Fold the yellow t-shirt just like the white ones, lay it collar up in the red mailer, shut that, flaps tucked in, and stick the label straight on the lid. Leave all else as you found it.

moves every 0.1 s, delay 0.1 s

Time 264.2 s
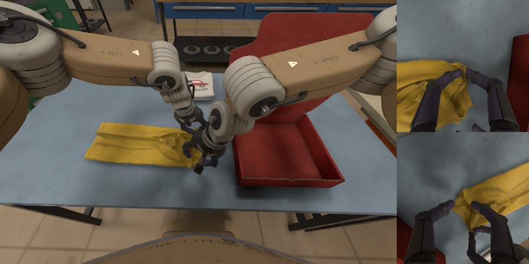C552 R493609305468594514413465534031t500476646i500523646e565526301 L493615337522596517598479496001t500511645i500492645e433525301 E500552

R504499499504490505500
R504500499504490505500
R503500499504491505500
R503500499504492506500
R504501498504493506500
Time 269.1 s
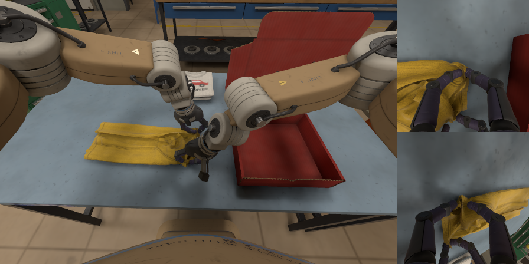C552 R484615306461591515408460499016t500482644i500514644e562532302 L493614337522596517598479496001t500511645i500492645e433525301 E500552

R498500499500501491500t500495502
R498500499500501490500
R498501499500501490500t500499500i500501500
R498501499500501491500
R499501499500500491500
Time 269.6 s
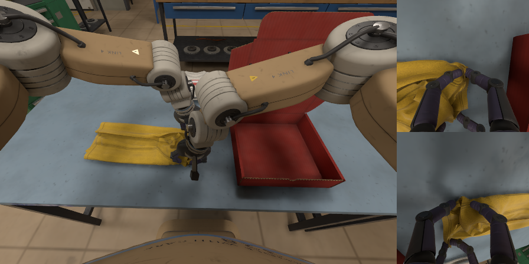C552 R484616306479597515402479501027t500479645i500522646e549528300 L493614337522596517598479496001t500511645i500492645e433525301 E500552

R500500499500500494500t500499501
hold
Rt500503500i500495499
R500500499500500500500t500507498i500489497
R500500499t500510497i500484495
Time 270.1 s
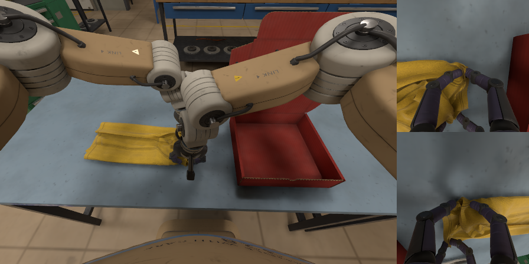C552 R484617306483597514402483501016t500483645i500516645e545528299 L493614337522596517598479496001t500511645i500492645e433525301 E500552

Rt500507498i500489497
Rt500505499i500493498
Rt500504499i500496499
R499499499
Rt500504499i500496499
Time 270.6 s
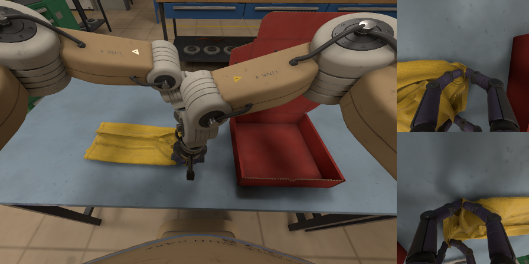C552 R484617306483597514402483501002t500489643i500507642e544528299 L493614337522596517598479496001t500511645i500492645e433525301 E500552

R499498499t500504499i500494499
R499498499t500505498i500493498
R499499499t500506498i500492497
R499499499t500508498i500491497
Rt500508497i500491496
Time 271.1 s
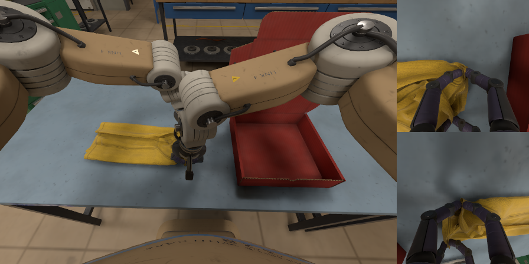C552 R483617306483597514402483501001t500489644i500507643e544528298 L493614337522596517598479496001t500511645i500492645e433525301 E500552

Rt500509497i500489496
R500499499t500509496i500488495
Rt500510496
Ri500487494
Rt500511496i500486494
Rt500511495
Rt500512495i500485493
Ri500484492
Rt500513494
Rt500515493i500480490 Lt500493498i500509497
R502497499501500499500t500520489i500475485 L501496499t500491496i500511495
R504494498501500498500i500473484 L502493499i500512495
R505492498501500498500t500521488i500472483 L502492499t500491496i500513494
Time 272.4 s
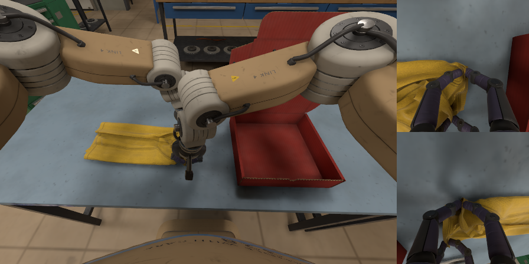C552 R484616306484598515401484501000t500490645i500507644e544527298 L493613337522596517598479496001t500510645i500492645e434524301 E500552

R506491498501500498500 L503491499500500499500
R507490498501501497500 L503490499
R507489498501501497500 L503489499500500499500
R507488498502500497500e499487497 L504489499500500498500
R508488498502500497500 L504488499500500498500
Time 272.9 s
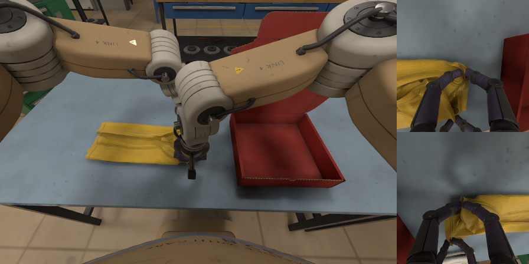C552 R488610306490598518401489501000t500490645i500506644e544522297 L495608338524596516597476496001t500510645i500492645e433522300 E500552

R508488497501500497500 L505488499500500498500
R508487498501500497500e501488497 L506488499500500498500
R508486498501501497500e501482495 L506488499500500498500
R508487498501501497500e500484495 L505488499500500498500
R509487498501500497500e502488496 L506488499500500497500
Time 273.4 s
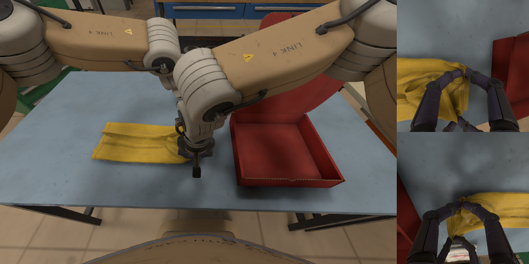C552 R492605305494598520400494502000t500490645i500506644e544514295 L498603338527595516596473496001t500510645i500492645e433520300 E500552

R508488498501500497500e503490497 L506489499
R507488498501500497500e503490497 L506490499500501498500
R507488498e501488495 L507489499500501498500
R507489498501500498500e501487494 L506490499500500498500
R506490498501500498500e499488494 L505492498500500498500
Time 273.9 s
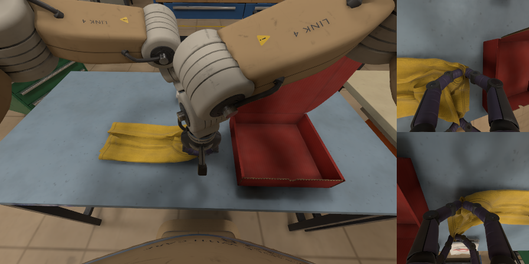C552 R496599305498598522400498502000t500490645i500506644e545507292 L501598338531594516595469495001t500510645i500492645e433517299 E500552

R505491499501501498500 L505493498
R504492499 L505493499500500499500
R503495498500500499500
L501498499501500499500
R500499499
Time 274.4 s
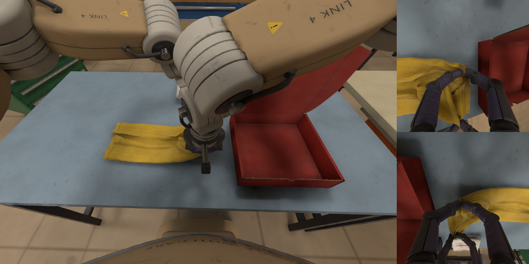C552 R497596305501597522400500502000t500490645i500506644e545504291 L503596338533593516594467495001t500510645i500492645e433517299 E500552

L499499499500500500500
hold
hold
L500498498
hold
hold
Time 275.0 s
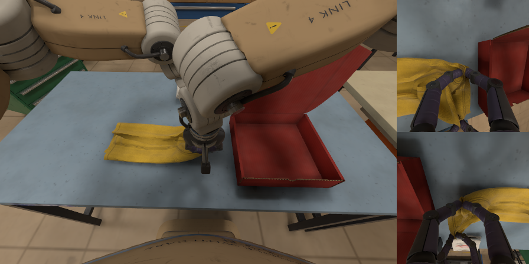C552 R497596305501597522400500502000t500490645i500506644e545505291 L503596338533593516594467495001t500510645i500492645e433517299 E500552

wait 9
R502496499 L502496499
R504493499501500499500 L504493499500500499500
R506491499 L504490499500500498500
R506490498 L504489499
R506489499500500499500e504491496 L505488498500500498500
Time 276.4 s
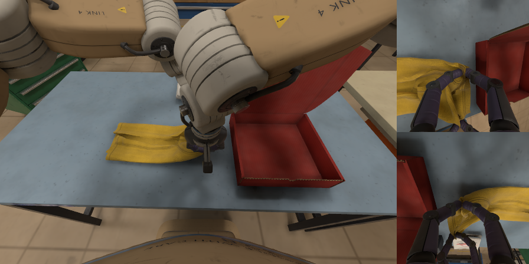C552 R499593305501597523400501502000t500490645i500506644e547502290 L505592338535592516594465495001t500510645i500492645e434516298 E500552

R507489499501500498500e503488493 L506487498500500498500
R508488499501500498500e503488493 L506487499500500498500
R508487498500501498500e505488493 L507487499500500498500
R508487499500501498500e505490494 L507485499500500498500
R508488499501500498500 L506486499500501498500
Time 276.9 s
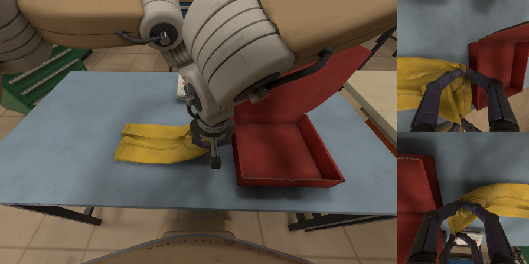C552 R503587305505597524400504503000t500490645i500506644e548495286 L508585338538591516592462495001t500510645i500492645e435513297 E500552

R508487499 L507485499501501497500
R508487499500500498500 L507486499
R508487498500500498500 L506487499500500498500
R507488499501500499500e504489492 L506487498500500498500
R506490499501501499500e503488491 L505488499500500498500
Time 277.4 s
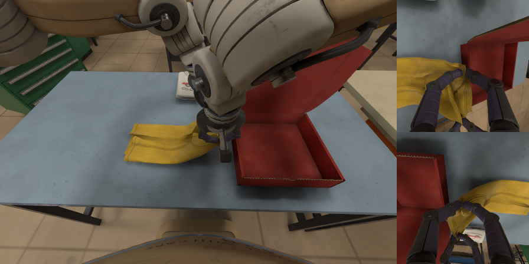C552 R507581305507597525400507503000t500490645i500506644e552490283 L511579338542589516591458494001t500510645i500493645e436510296 E500552

R506490499e502490492 L505489499500500498500
R505491499500500498500 L504490499500500498500
R504492499 L503491499
R502495499
hold
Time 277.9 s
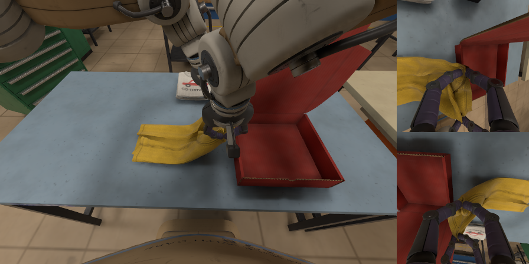C552 R510577305509596526400509503000t500490645i500506644e553487280 L514575338544588516590456494001t500510645i500493645e437509295 E500552

hold
hold
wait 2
B500498500
B500497500
B500496500
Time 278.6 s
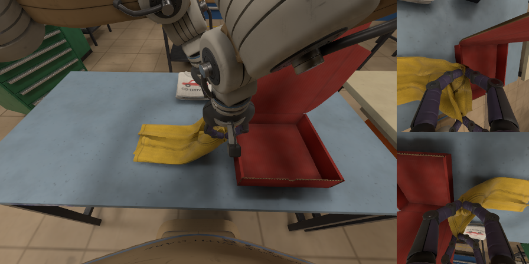C552 R510577305509596525400509503000t500490645i500506644e553487280 L514575338544588516590456494001t500510645i500493645e436509296 E500552

B500495500
B500494499
B500493499
B500492500
B500491500
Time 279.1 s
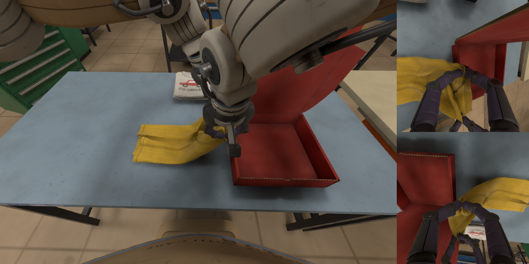C552 R510577305509596525400509503000t500490645i500506644e553487280 L514575338544588516590456494001t500510645i500493645e436509295 E500552

B500491499
B500490499
B499490500
B499490500
L500498498 B500489499
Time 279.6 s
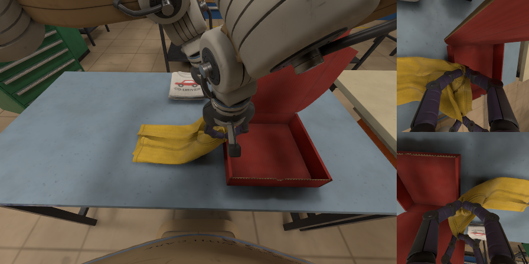C552 R510577305509596525400509503000t500490645i500506644e553487280 L514575338544588516590456494001t500510645i500493645e436509296 E500552

B500489499
B500490499
B500490499
B500490500
B500490500
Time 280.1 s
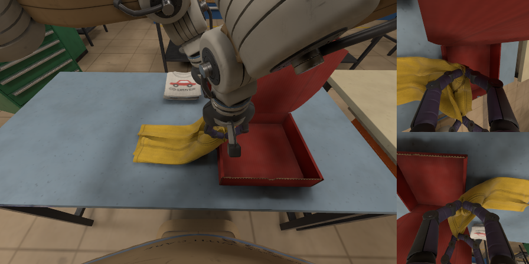C552 R510577305509596525400509503000t500490645i500506644e553487280 L514575338544588516590456494001t500510645i500493645e437509295 E500552

B500491499
B500492499
B500493500
B500493500
B500494500
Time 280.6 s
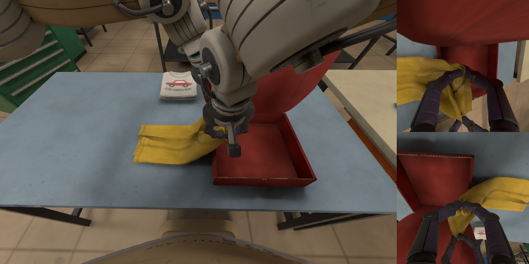C552 R510577305509596525400509503000t500490645i500506644e553487280 L514575338544588516590456494001t500510645i500493645e437509295 E500552

B500496500
B500497500
B500498500
hold
hold
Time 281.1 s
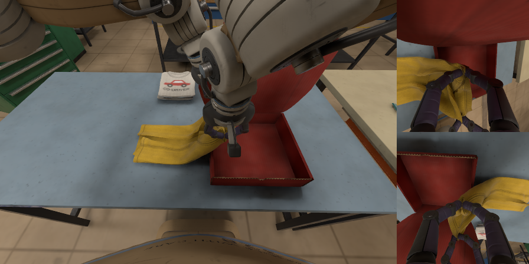C552 R510577305509596525400509503000t500490645i500506644e553487280 L514575338544588516590456494001t500510645i500493645e436509295 E500552

B500499500
hold
B500499500
B500499500
B499498500
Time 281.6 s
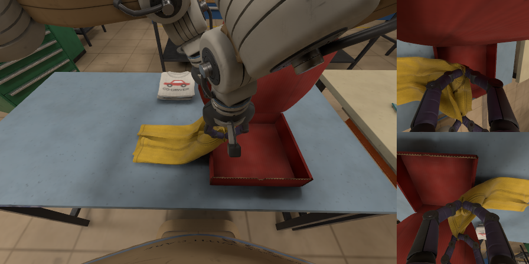C552 R510577305509596525400509503000t500490645i500506644e553487280 L514575338544588516590456494001t500510645i500493645e436509295 E500552

B499498499
B500497499
B500497500
B500497500
B500497500
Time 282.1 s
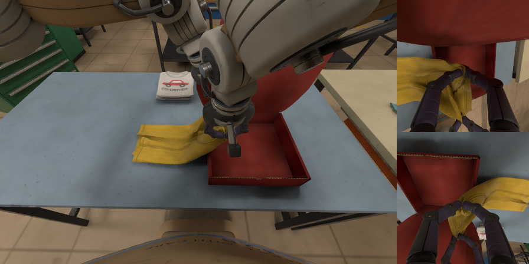C552 R510577305509596525400509503000t500490645i500506644e553487280 L514575338544588516590456494001t500510645i500493645e436509295 E500552

B500496500
B500496500
B500496500
B500495500
B500495499
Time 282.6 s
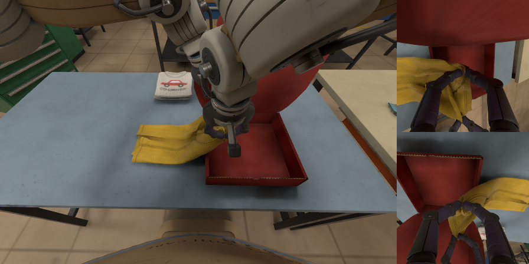C552 R510577305509596525400509503000t500490645i500506644e553487280 L514575338544588516590456494001t500510645i500493645e437509295 E500552

B500495499
B500495500
B500495500
B500495500
B500495500
